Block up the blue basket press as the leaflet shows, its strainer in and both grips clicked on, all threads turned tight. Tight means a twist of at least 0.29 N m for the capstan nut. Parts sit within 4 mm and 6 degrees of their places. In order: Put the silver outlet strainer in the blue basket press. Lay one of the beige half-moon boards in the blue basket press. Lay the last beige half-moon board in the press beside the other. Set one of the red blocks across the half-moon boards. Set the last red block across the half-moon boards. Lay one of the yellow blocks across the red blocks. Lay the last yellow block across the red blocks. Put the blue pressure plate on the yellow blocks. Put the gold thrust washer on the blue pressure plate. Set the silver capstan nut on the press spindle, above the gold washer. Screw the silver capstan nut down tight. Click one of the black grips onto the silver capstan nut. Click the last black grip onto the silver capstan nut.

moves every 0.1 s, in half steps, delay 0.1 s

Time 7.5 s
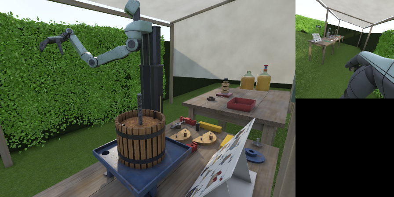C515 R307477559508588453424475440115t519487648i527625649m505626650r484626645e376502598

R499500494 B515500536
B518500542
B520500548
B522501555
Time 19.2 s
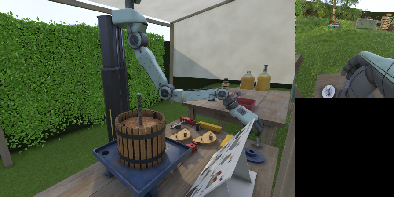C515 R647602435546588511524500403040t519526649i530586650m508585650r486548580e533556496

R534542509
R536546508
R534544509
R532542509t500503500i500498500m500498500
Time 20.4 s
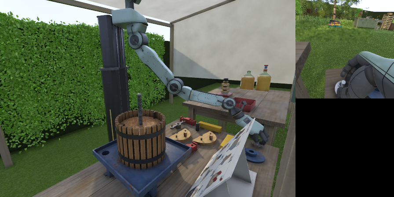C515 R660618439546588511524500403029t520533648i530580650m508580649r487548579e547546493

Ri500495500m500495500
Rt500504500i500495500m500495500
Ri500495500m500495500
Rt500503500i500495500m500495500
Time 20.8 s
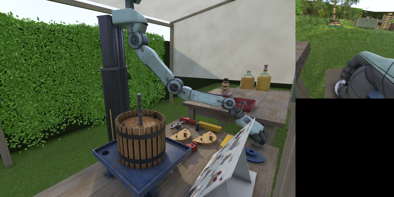C515 R660618439546588511524500403022t520535648i530576650m508576650r486548580e547546493

Rt500503500i500495500m500495500
Rt499503500i500495500m500495500
Rt499504500i500495500m500495500
Rt500504500i500495500m500495500
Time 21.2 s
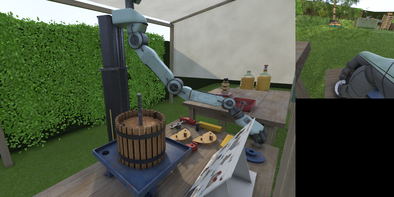C515 R660618439545588511524500403011t520539648i531569650m508569650r486548580e547546493

Rt500499500i500494500m500500499
Rt500502499i500499499m500498499
Rt500507498i499499499m500497498r500500498
Rt501509498m500496499r500500496
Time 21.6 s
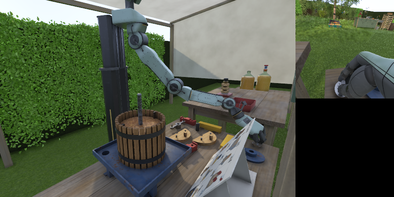C515 R660618439545588511524500403008t520539649i531564650m508567650r486548580e547546493

Ri500498499
Ri500497499r500500496
Rt500506498r500500497
Rr500501497
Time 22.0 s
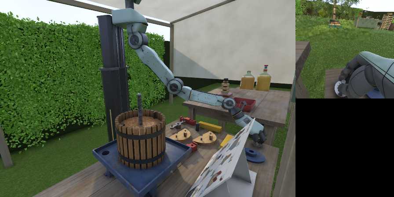C515 R660618439545588511524500403006t520542648i531566650m508567650r486548575e547546493

Rr500501497
hold
R489490496r500501497
R472470489
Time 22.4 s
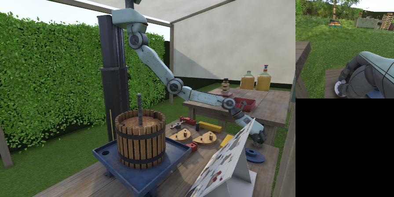C515 R660618439545588511524500403006t520541648i531565650m508567650r486549572e547546493

R456456481
R443448477t500507498m499495498r500501498
R437448474t500508498i499497499
R428446468500500502500t500509497i499496498
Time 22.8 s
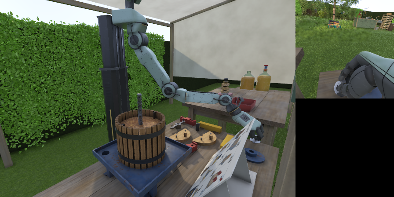C515 R651610435546588511524500403005t520542648i531565650m508567650r486551569e537553494

R421444465500502502500t500509498r500501499
R419442465502506502500m500494498
R417444463502510502500i499496499m500494497
R416444461503510504500
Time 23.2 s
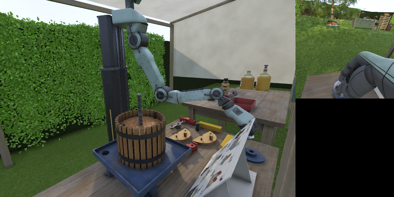C515 R636599429545589511523500403004t520542648i531565649m508567650r486552568e525559495

R416446461503510504500
R416448461501512504500
R414448462501512504500
R414450462503512504500
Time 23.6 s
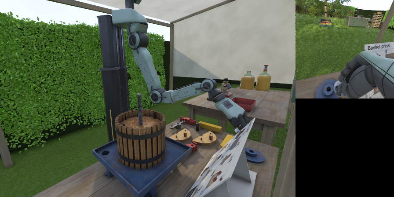C515 R618587420545589508515502401004t520542648i531565650m508566650r486552567e517562495

R414450460503514504500
R414452460503516504500
R412452460503514504500
R411454462503514504500
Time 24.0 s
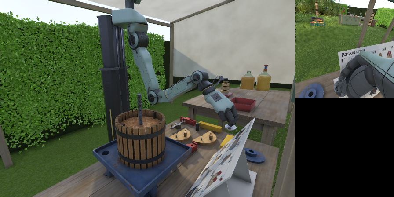C515 R597574411544590505503504400004t520542648i531565650m508566650r486552567e512563492

R411454462502516502500
R410456460502518502500
R410456460503518504500
R408458461503518504500
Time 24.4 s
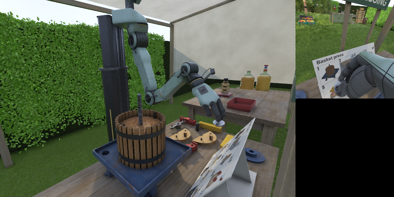C515 R579565403543590502493505400004t520542648i531565650m508566650r486552567e509563488

R409458463500518502500
R407460463500518502500
R407460463500518502500
R405462465500518502500
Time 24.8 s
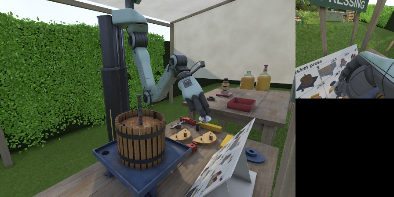C515 R556555394542591496478506403004t520542648i531565650m508566650r486552567e505562483

R405464465500520500500
R405466467500520500500
R403466468500520502500
R402470470500520502500
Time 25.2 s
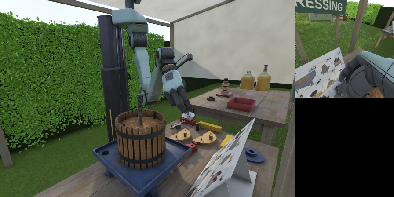C515 R535547386542590490465507407004t520542648i531565650m508566650r486552567e500560476

R402472472498520500500t499507498i499498499m500495498
R402474474498520500500t499509497i499497499
R401476478498520500500t499506498i500498499m500496498
R399480480496520501500
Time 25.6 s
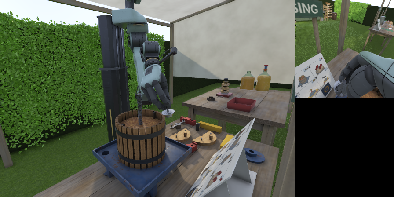C515 R516542380540590485453506412004t520542648i530565650m508566650r486552567e494557469

R396484483496520501500
R394490487498518500500
R395496491498518500500
R396504499496520503500
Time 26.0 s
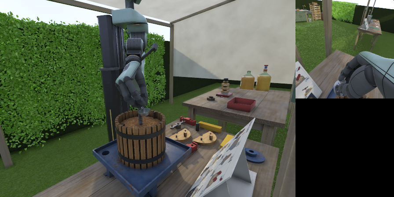C515 R493538376538590477440505420005t519542648i531565649m508567650r486552567e485556466

R398514507496520503500i499499500
R404528518496518501500t499507498i499498499m500495497
R409540527496516501500
R421554540496518503500
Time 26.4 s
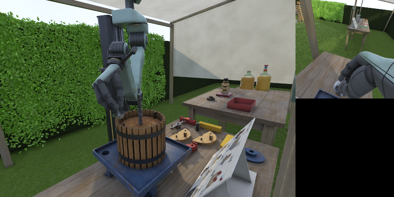C515 R468541376533589469428503430005t519542648i531565650m508567650r486552567e477558471

R437568547498518502500t500508497i499497499m499494497
R456578554498516502500t500509497
R469584556498514500500
R481590554498514500500
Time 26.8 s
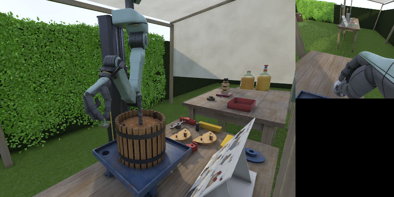C515 R453555386529589464420501440004t519543648i531565649m508567650r486552567e476565488

R490592548498514502500t500507498
R497592541498512502500t500508498
R499588533500510500500
R501570520500508500500t499507498
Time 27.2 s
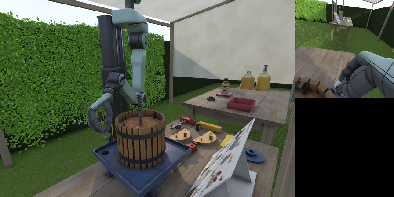C515 R450575396524588460415500448004t519543648i530565649m508567650r486552567e482570509

R501550508500506500500t499505499i500498500m500495498
R500526502
hold
hold
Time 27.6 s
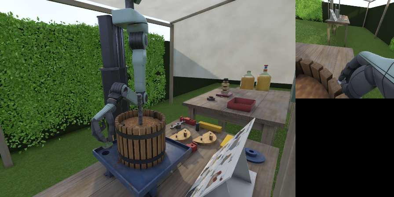C515 R450586399523588459413500451005t519542648i531565650m508567650r486552567e485570517

hold
hold
R491500508
R481500517
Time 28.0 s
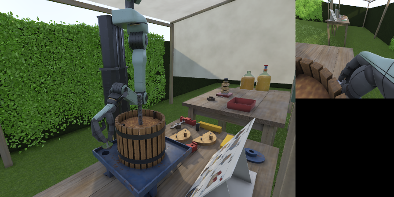C515 R450587399523588459413500451005t519542648i531565650m508567650r486552567e485570517

R477498520
R483498517
R489500510
R496500503500498502500
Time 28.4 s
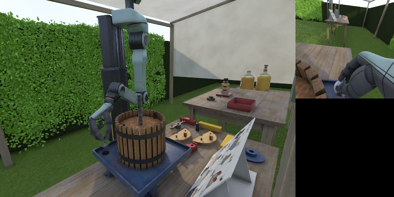C515 R445586403523588459413500451005t519542648i531565650m508567650r486552567e485570519

hold
R500500500500500500500
R502502500
R504506497505500507500
R504512497511500514500
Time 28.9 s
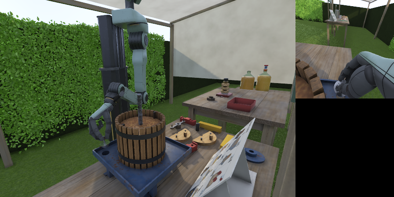C515 R445587403523588459413500451005t519542648i531565650m508567650r486552567e485570519

R505518495511500516500
R505522495511500514500
R502528498508500509500
R500534500503500504500
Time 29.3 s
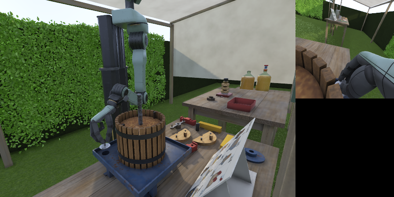C515 R446591403513593467413494451005t519542648i531565650m508567650r486552567e485570518

R500530502
R502522502t500507498m500496498r500499501
R500518500
R500518500
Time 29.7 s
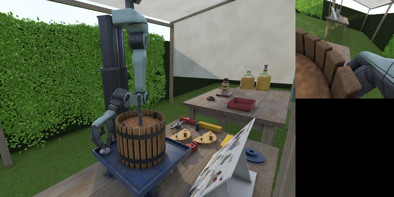C515 R446597403511594468413493450005t519542648i531565650m508567650r486552567e486570520

hold
R500504500
R500500500i499496498
hold
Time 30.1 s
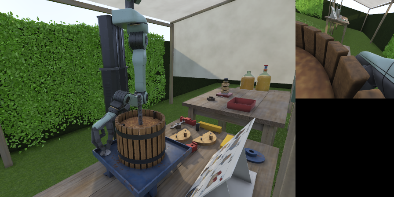C515 R445600403511594468413493450004t519542648i531566650m508565649r486551568e486570520

Rt501505499i499497499m500498500
Rt500502500i500499500m500499500
Rt500499500i500500501m500501500
Ri500501500
Rt500499500m500501500
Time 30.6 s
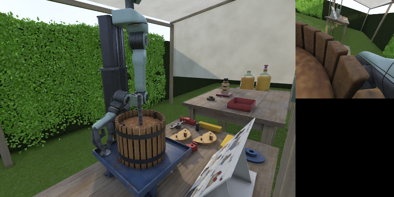C515 R445599403511594468413493450006t519542649i532567651m508566649r486551568e486570520

Rt500499500i500501500m500502500
Rt500497500i500503500m500504500
Rt500493500i500509499m500510500r500499503
Rt501492500i499511499m500512500r500499506
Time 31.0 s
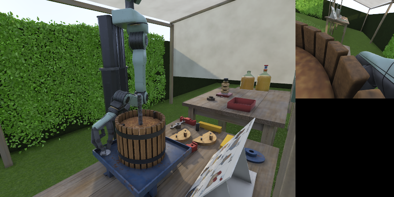C515 R445599403511594468413493450008t519540649i532568651m508567649r486551568e486570520

Rt501495500m500508501r501497508
Rt501499500i500504500r500499507
Rr500499505
R500496500r500500503
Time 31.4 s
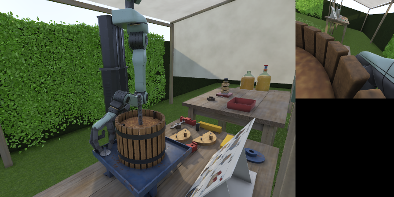C515 R446599403511594468413493450027t519533649i531579650m508579649r487549575e486570520

R500478500
R500456500
R500440500
R500436500
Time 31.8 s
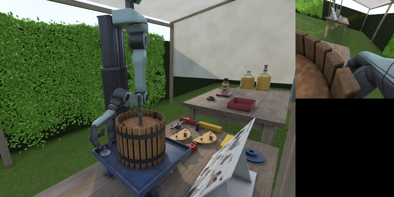C515 R445596403511594467413493450026t520534649i531579650m508579650r487548579e485570519

R500446500
R500460500
R500480500
hold
